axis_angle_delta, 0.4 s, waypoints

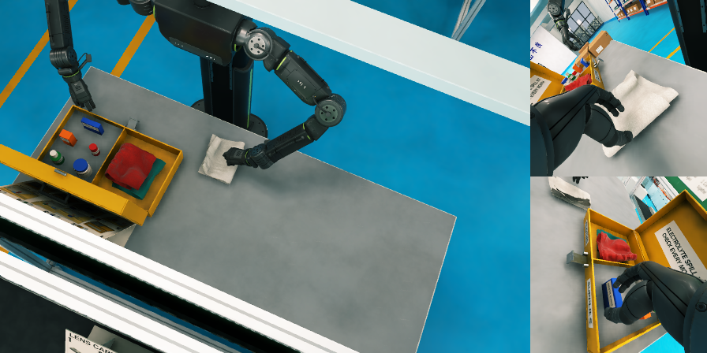R 356 -342 157, -6 -6 -100, 64 76 -9, 35, tips 13 15 104, 20 63 105, 5 62 105, -8 34 56, -18 32 50. L 303 231 60, 0 -7 -100, 0 100 -7, 34, tips 12 -16 105, 20 -62 105, 5 -62 106, -8 -34 55, -18 -33 50. Base. Camera 1027 550 1894, -36 -10 -93, -40 91 6

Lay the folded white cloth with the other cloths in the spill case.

right position: 0.0 0.0 0.0; gripper: 3.5; thumb: 0.0 0.0 0.0; index: 0.0 0.0 0.0; middle: 0.0 0.0 0.0; ring: 0.0 0.0 0.0; little: 0.0 0.0 -0.1
left position: -0.3 0.2 -4.8; rotation: 0.01 0.01 1.00 2.8; gripper: 3.4; thumb: 0.1 0.0 0.0; middle: 0.0 0.0 0.0; ring: 0.0 0.0 0.0; little: 0.1 0.0 0.0
base: 0.0 0.0 0.0
